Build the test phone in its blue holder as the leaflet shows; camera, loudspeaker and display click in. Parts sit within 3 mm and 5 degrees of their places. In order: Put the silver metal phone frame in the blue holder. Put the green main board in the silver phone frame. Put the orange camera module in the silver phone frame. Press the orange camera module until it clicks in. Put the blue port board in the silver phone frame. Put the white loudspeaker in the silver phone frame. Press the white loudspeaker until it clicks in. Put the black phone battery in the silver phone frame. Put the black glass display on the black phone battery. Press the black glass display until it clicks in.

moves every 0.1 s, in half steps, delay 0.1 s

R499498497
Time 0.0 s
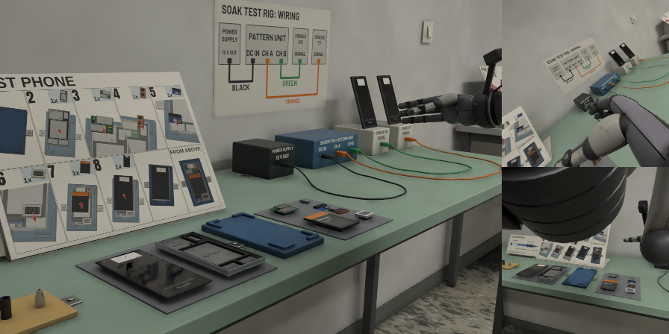C512 R569526493402518511512504599081t513490603i518589604m503590605r489590602e616447460

B504502497
B515506490
B529512482
B542517474
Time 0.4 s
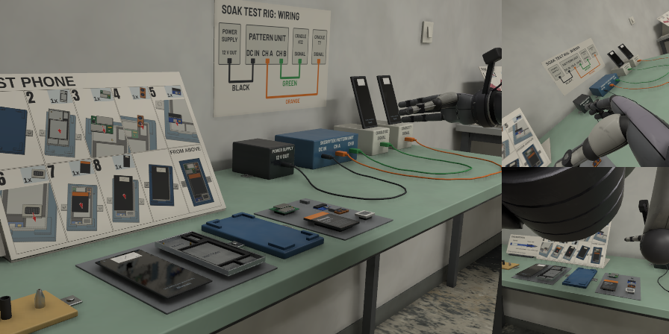C512 R569526495402518513514504599081t513490603i518589604m503590605r489590602e615447460

B550520469
B552520468
B548519469
B540516474
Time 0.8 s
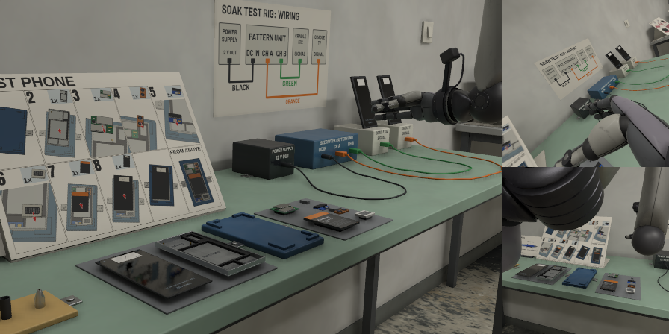C512 R557526506404518521523505597081t513490603i518589604m503590605r489590602e602447467

B529511481
B515506491
hold
hold
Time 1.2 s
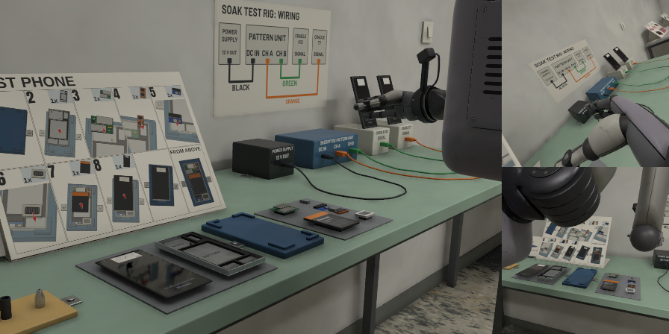C512 R552526512405518526527505596081t513490603i518589604m503590605r489590602e594447471

hold
hold
hold
hold
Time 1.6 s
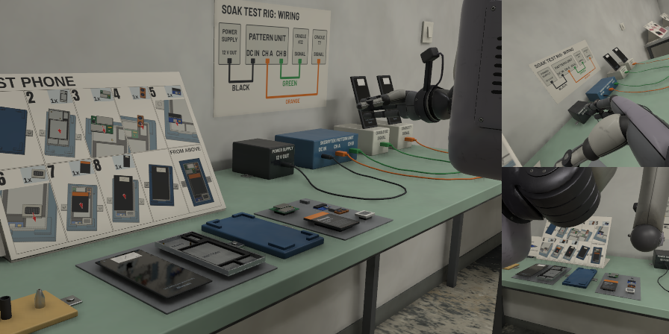C512 R553526512405518526527505596081t513490603i518589604m503590605r489590602e594447471

hold
hold
R495502496500498500500
R482510491498492495500
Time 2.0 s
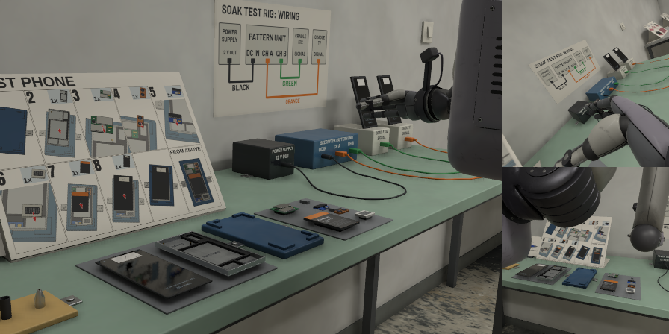C512 R553526512405518526527505596081t513490603i518589604m503590605r489590602e594447471

R461524478495482490500e493508508
R436540460492468482500e489514513
R413558436490454475500e485522518
R395574412492438467500e476530523
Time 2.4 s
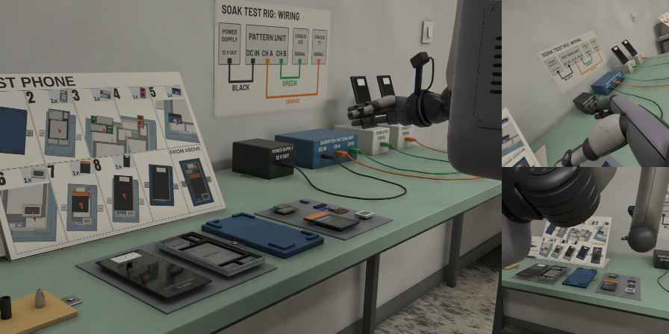C512 R548530508404523517519506598081t513490603i518589604m503590605r489590602e593448472

R382584383496424462500e471534525
R376590355501408460500e467544530
R380590329507396460500e464550531
R392584308516384463500e464556531
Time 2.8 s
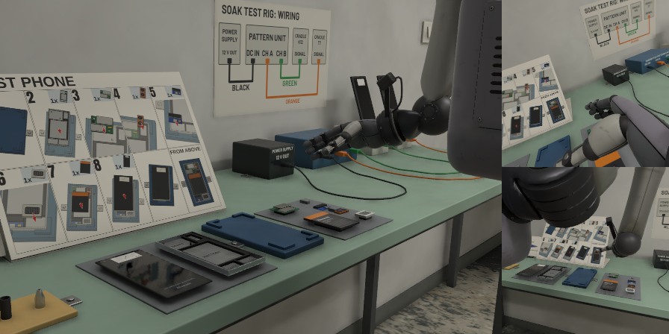C512 R527546486415544473474509596081t513490603i518589604m503590605r489590602e588454476

R410574295527374470500e464562531
R429560296538368480500e467568530
R444548308549366491500e469572529
R454536332559370504500e471576525
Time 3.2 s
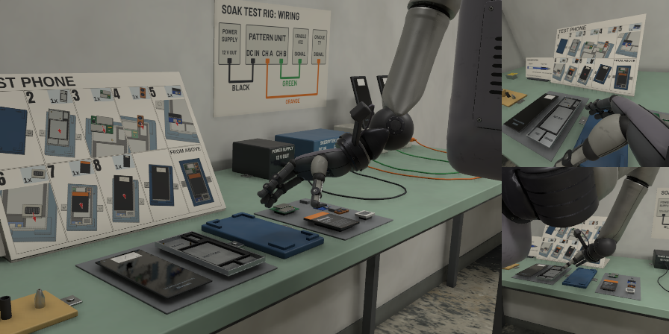C512 R514559452458563435419506558081t513490603i518589604m503590605r489590602e582464482

R459526362567376515500e477578525
R457516395573384526500e481582522
R452506430577396534500e484582519
R444498463577408539500e490576515
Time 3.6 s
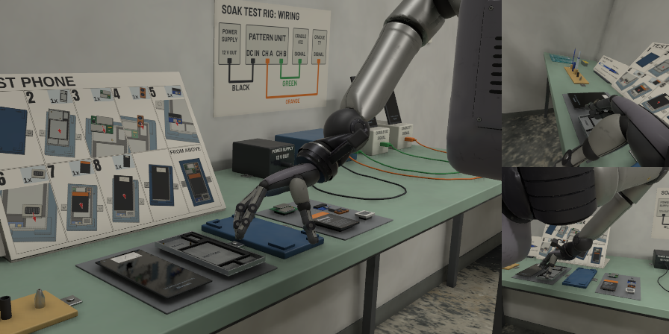C512 R509564430495585447401489490081t513490603i518589604m503590605r489590602e577476485

R433490495579426539500e493572512
R430482520575440538500e492566505
R429476539572452535500e498562506
R435472552566464530500e500556504
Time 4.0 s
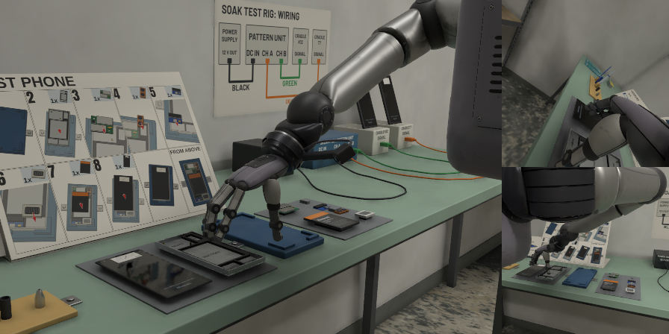C512 R500563429492598481417483447081t513490603i518589604m503590605r489590602e575488487

R443470559559476525500
R453472559550484520500
R463476552539490515500
R473480541529494509500
